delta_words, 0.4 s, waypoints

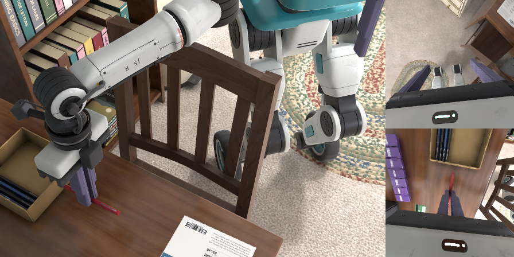R -205 735 455, -3 100 -4, 48 5 87, 8. L 351 529 637, 0 100 0, -97 0 -26, 128. Camera 802, -1 77 64, 100 1 0

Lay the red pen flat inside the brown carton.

R left 67 up 25 away 51 tipaway 0 close 8 L right 0
